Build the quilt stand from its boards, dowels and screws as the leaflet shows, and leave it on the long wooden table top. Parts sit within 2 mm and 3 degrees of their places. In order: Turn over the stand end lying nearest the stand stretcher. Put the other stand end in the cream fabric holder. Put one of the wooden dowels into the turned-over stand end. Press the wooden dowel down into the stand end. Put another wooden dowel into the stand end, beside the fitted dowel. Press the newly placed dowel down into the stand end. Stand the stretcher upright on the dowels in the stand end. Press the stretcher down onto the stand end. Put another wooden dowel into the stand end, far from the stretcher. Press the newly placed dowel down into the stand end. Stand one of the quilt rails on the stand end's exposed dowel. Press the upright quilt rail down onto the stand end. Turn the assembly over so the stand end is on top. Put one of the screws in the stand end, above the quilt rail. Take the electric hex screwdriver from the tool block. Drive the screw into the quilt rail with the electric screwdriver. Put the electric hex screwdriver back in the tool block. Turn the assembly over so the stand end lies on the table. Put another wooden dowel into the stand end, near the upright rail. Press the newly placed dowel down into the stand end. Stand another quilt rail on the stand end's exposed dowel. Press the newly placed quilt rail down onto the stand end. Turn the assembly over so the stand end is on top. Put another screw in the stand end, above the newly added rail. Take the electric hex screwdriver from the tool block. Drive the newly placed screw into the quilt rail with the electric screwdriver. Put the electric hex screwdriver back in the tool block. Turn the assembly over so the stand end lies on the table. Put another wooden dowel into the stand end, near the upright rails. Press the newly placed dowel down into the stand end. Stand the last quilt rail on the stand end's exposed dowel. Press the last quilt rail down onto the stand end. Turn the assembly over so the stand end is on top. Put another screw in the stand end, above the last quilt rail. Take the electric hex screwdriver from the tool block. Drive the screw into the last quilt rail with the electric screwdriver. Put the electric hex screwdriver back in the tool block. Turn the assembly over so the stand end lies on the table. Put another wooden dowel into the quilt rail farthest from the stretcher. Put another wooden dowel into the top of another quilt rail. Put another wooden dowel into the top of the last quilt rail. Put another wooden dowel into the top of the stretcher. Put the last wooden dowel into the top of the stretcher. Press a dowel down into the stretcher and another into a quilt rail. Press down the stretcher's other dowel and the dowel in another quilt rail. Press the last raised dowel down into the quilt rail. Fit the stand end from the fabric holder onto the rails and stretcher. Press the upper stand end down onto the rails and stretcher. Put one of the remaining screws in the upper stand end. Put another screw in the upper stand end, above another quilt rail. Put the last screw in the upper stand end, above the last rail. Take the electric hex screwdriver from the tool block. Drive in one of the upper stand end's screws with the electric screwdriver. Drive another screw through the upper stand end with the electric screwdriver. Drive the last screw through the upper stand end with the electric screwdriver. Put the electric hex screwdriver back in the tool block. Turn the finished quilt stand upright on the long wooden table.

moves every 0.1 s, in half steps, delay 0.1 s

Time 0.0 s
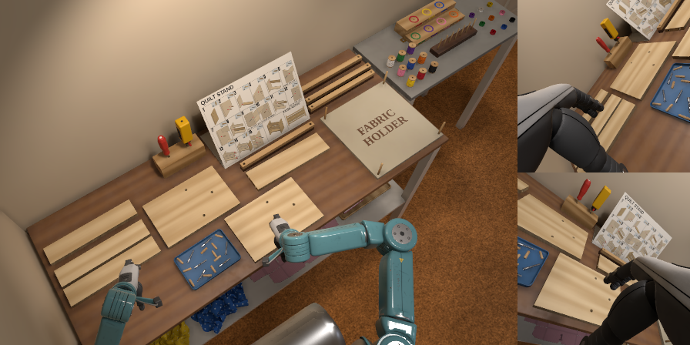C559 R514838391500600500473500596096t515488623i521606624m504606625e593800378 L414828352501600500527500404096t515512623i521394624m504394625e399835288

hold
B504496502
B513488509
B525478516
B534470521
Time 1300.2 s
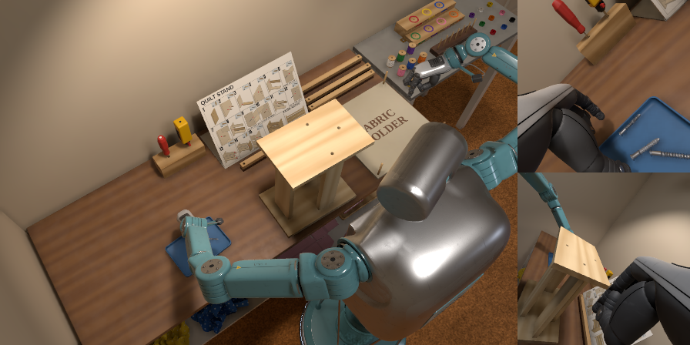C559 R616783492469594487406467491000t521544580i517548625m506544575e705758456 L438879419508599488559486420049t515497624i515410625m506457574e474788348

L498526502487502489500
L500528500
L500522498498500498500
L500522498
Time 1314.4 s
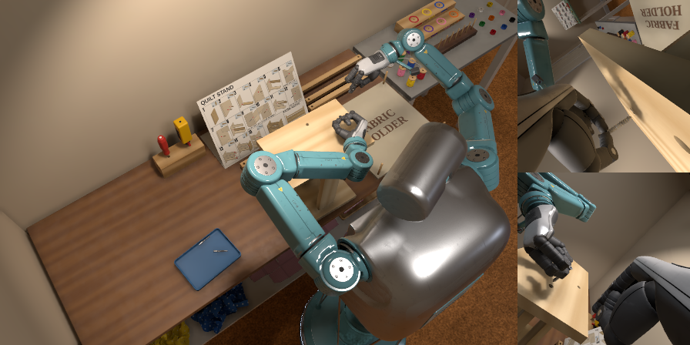C559 R571783495455587479422450463000t521544580i517548625m506544575e663786483 L561788473442517580419498442000t518463606i519447608m506457569e502757403

L504502500521500494500
L502500500514500497500
hold
L500500500
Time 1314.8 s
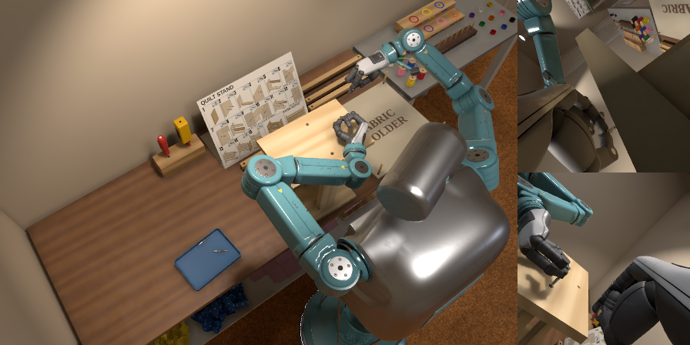C559 R571783495455587479422450463000t521544580i517548625m506544575e663786483 L561788473443510581419507442000t518463606i519447608m506457569e502761403

hold
hold
L500504500
L500508500
L500512500
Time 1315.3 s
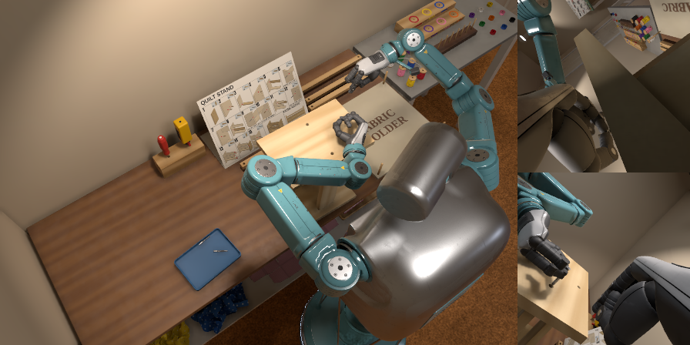C559 R571783495455587479422450463000t521544580i517548625m506544575e663786483 L561789473443509581419507442000t518463606i519447608m506457569e502762404

L500512500e504504502
L500512500e504504502
L500512500e504504502
L500516500
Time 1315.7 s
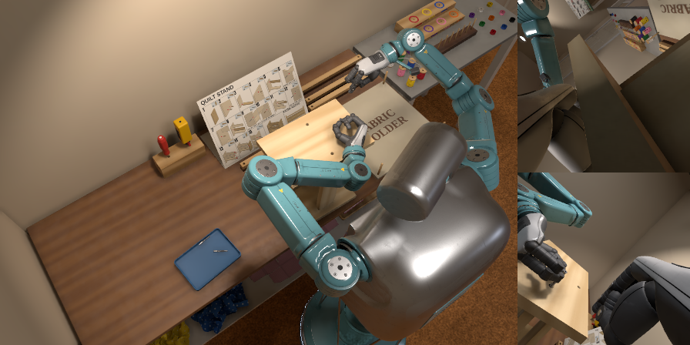C559 R571783495455587479422450463000t521544580i517548625m506544575e663786483 L561792473443509581419507442000t518463606i519447608m506457569e502763404

L500516500
L500512500
hold
hold
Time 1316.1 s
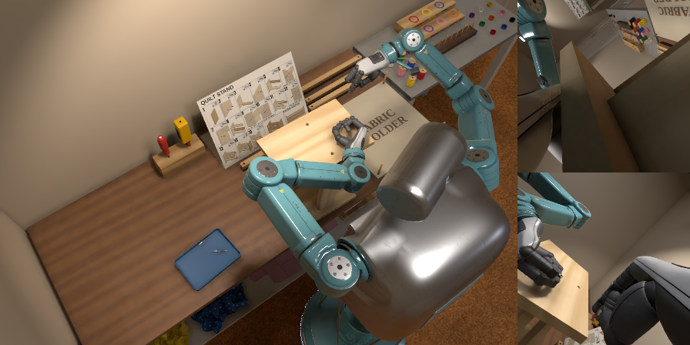C559 R571783495455587479422450463000t521544580i517548625m506544575e663786483 L561794473443509581419507442000t518463606i519447608m506457569e503765404

hold
Lt500498500i500502499
Lt499500500i500501500
Lt500501500i500499500
Lt500502500i500498500
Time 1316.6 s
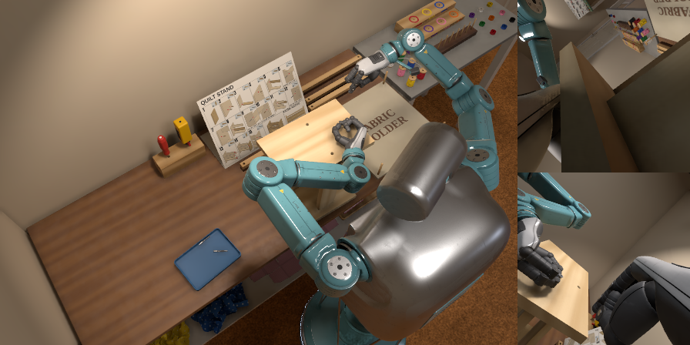C559 R571783495455587479422450463000t521544580i517548625m506544575e663786483 L561794473443509581419507442000t517464607i519447608m507457569e503765404

Lt501502499i500497499
Lt501503500i500497500
Lt500504500i499493500m500500502
Lt500502500m500500503
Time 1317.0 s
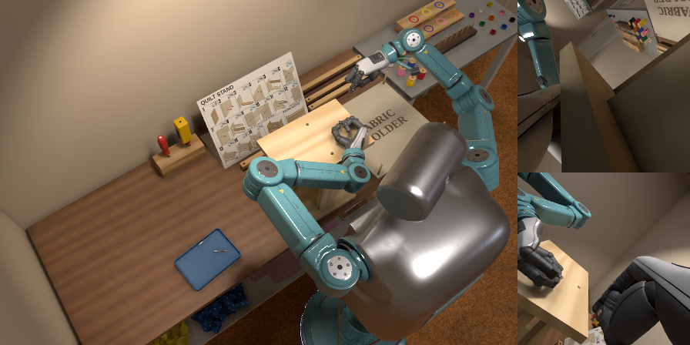C559 R571783495455587479422450463000t521544580i517548625m506544575e663786483 L561794473443509581419507442002t518466606i519443608m507457570e503765404

Lm500500504
hold
hold
hold
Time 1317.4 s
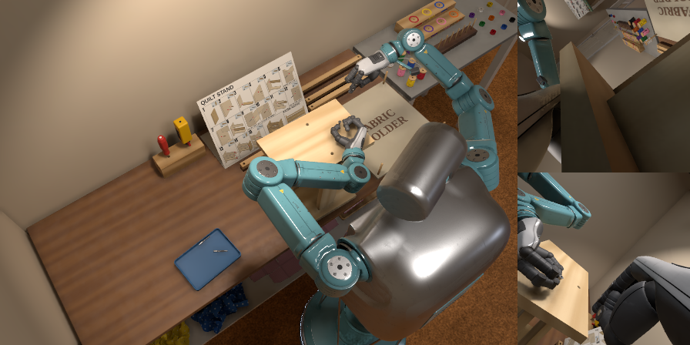C559 R571783495455587479422450463000t521544580i517548625m506544575e663786483 L561794473443509581419507442006t518468606i518438608m507457574e503765404

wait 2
L502496496
L507492491
L511488483
L518482475
L516482477
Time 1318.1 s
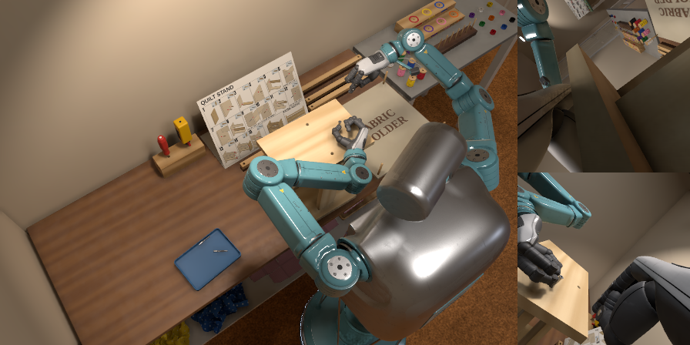C559 R571783495455587479422450463000t521544580i517548625m506544575e663786483 L563792470443510581419507442006t518468606i518438608m507457574e504764405

L509492487
hold
hold
hold
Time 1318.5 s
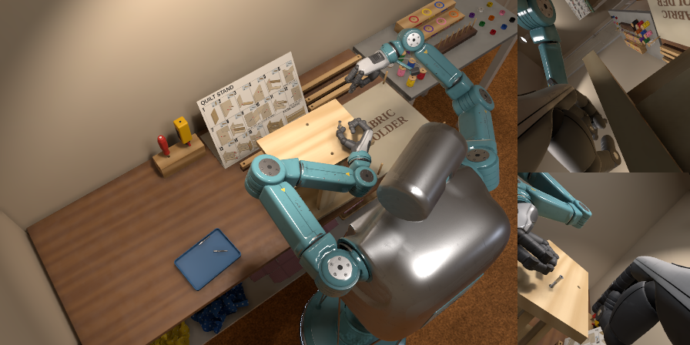C559 R571783495455587479422450463000t521544580i517548625m506544575e663786483 L565790468443510581419507442006t518468606i518438608m507457574e504764405

L496484504500498498500
L485468507500494496500e493478493
L465456515501486494500e487470489
L444452521499478490500
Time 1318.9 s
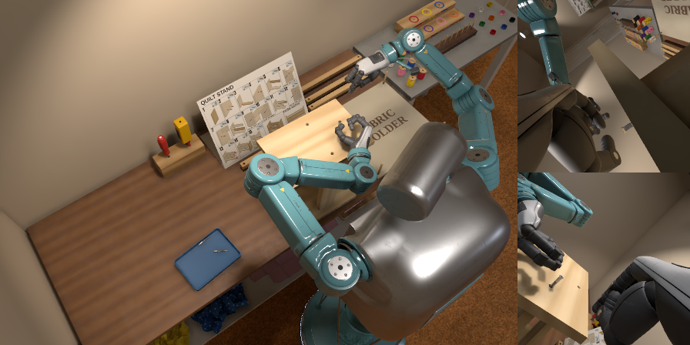C559 R571783495454587479422450463000t521544580i517548625m506544575e663786483 L561785469439511579422509438006t518468606i518438608m507457574e503760404

L421452527497470486500
L407454528497466484500
R500500500 L398458523497464484500e470484473
L394460517498464482500e470482471
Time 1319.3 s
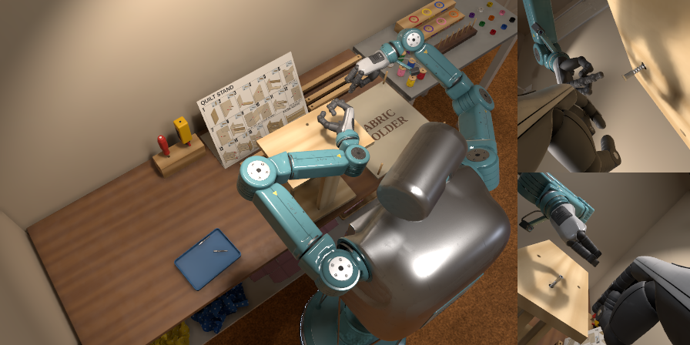C559 R571783495455587479422450463000t521544580i517548625m506544575e663786483 L542776474424520562440515422006t518468606i518438608m507457574e497757399

L393462511496466480500e469486469
L393466505496466480500e469488467
Re502494500 L392472497494468479500e469490465
Re504498500 L390476491494468477500e469492463
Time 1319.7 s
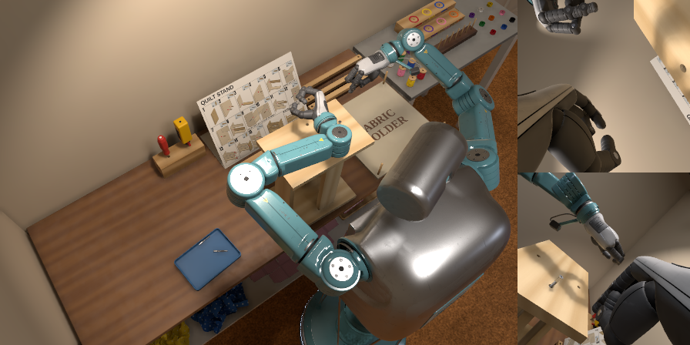C559 R571783495454587479422450463000t521544580i517548625m506544575e663786483 L519769474416534541463519409006t518468606i518438608m507457574e491754392

L391478485494468477500e469496461
L391478479494470477500e471492459
L392482471492472475500
L393484465494472473500
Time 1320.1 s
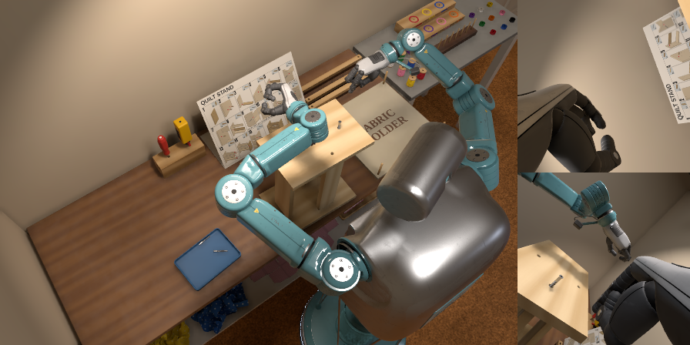C559 R571783495454587479422450463000t521544580i517548625m506544575e664786483 L496766469416550521487519403006t518468606i518438608m507457574e484753383

L395490457494474471500
L396492453494474471500
L398494445495476469500e475498446
L404498444495478469500e477500446
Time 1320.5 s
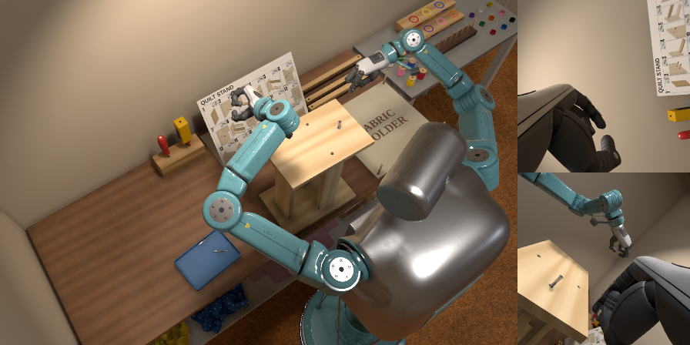C559 R571783495455587479422450463000t521544580i517548625m506544575e664786483 L472764457429570502511514402006t518468606i518438608m507457574e478753372

L420518451492486471500e480508452
L437544464490494473500
L457576484488506477500
L474596500488514481500
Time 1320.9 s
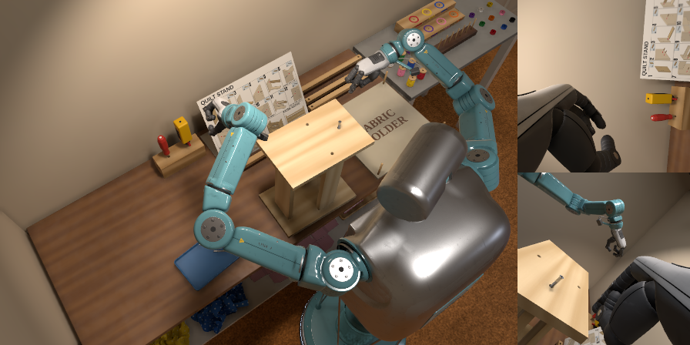C559 R571783495455587479422450463000t521544580i517548625m506544575e664786483 L462773451441581495516505401006t518468606i518438608m507457574e474757363

L486610503488518481500
L490614499488518481500
L493614493490518479500e494544477
L495614490492518479500e494540473
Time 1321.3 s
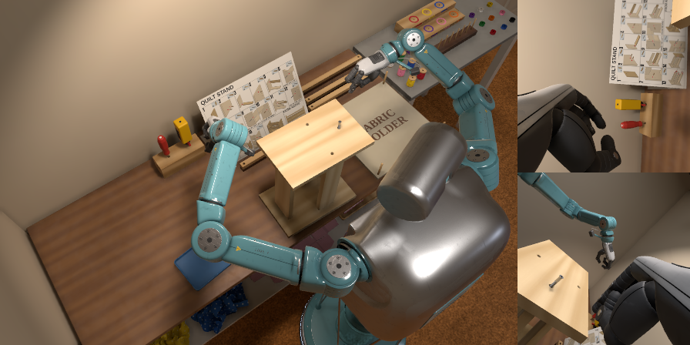C559 R571783495455587479422450463000t521544580i517548625m506544575e664786483 L460797451453588495503495400006t518468606i518438608m507457574e473767359

L495614486494516479500e496542474
L498614480496514478500e497544470
L500610476498510478500
L501610470498510478500
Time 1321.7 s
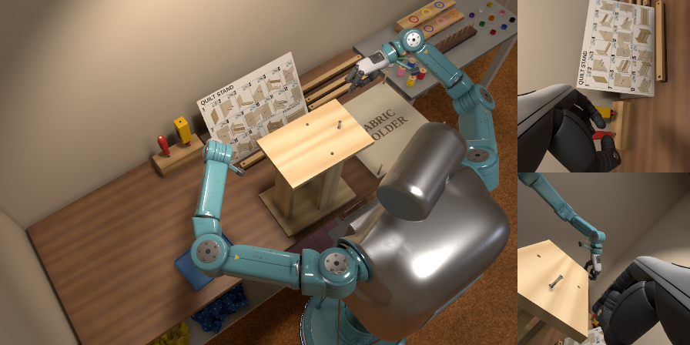C559 R571783495455587479422450463000t521544580i517548625m506544575e663786483 L460824446468595496491492401006t518468606i518438608m507457574e472776353

L503608464500508478500
L504606458500506480500
L504604454502504480500
L502602450502502480500
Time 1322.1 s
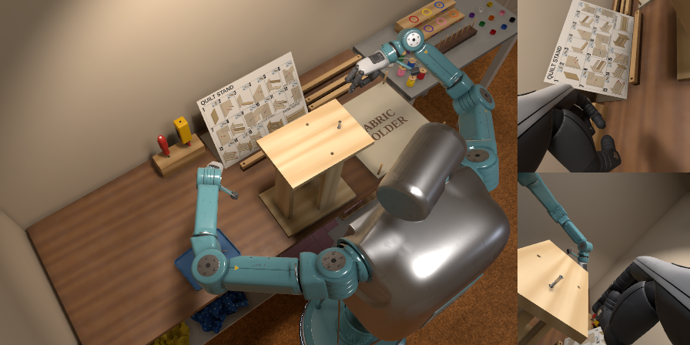C559 R571783495455587479422450463000t521544580i517548625m506544575e663786483 L461844439481598497486494401006t518468606i518438608m507457574e473785346

L501598446502498482500
L501596440503496484500e507524460
L500592434503494486500
L498588432503492486500
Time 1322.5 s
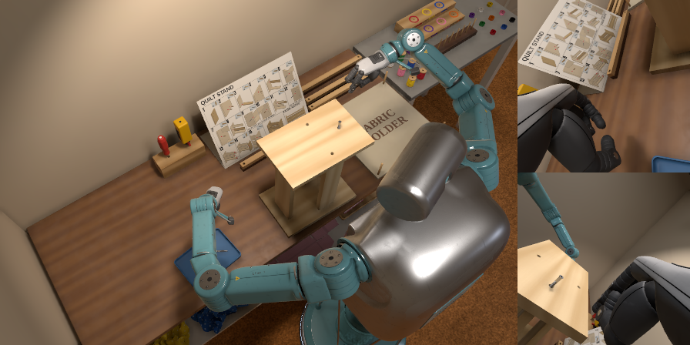C559 R571783495455587479422450463000t521544580i517548625m506544575e663786483 L461864426493600499488498401006t518468606i518438608m507457574e474791338

L496582427503490488500
L494578425503488492500
L492566429500488496500
L493552439500490496500
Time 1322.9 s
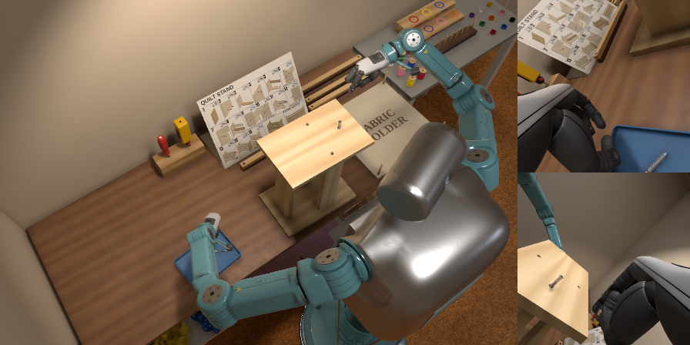C559 R571783495455587479422450463000t521544580i517548625m506544575e663786483 L460880411499600500496500400006t518468606i518438608m507457574e477795329

L494534457500494498500
L496522474500496498500
L497510488500498500500
L498504496
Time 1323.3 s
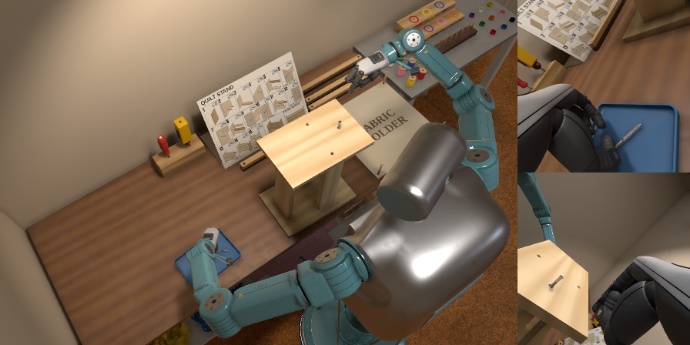C559 R571783495455587479422450463000t521544580i517548625m506544575e663786483 L459885405500600500500500400006t518468606i518438608m507457574e478796326

hold
hold
L502514500500498500500
L502528498500496500500
L502534496500496500500
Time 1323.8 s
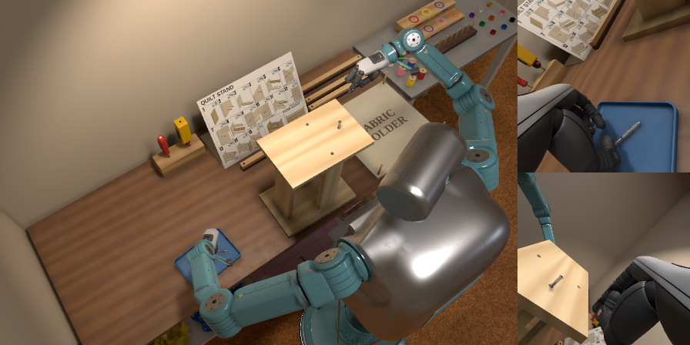C559 R571783495455587479422450463000t521544580i517548625m506544575e663786483 L459887405500600500501500400006t518468606i518438608m507457574e479798327

L502530498500496500500
L500522500
L500514500
L500506500
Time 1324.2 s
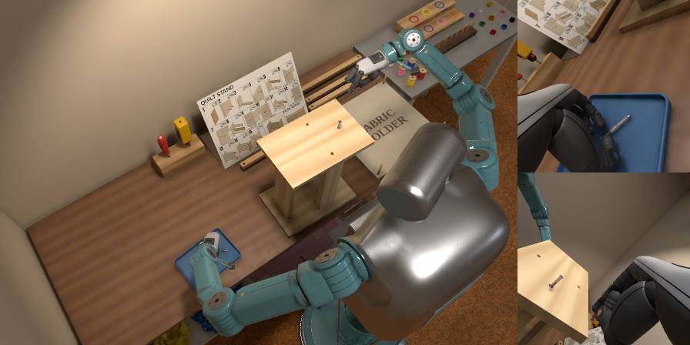C559 R571783495455587479422450463000t521544580i517548625m506544575e663786483 L460893404500600500503500400006t518468606i518438608m507457574e480801328

hold
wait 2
L500502500
L500504500
hold
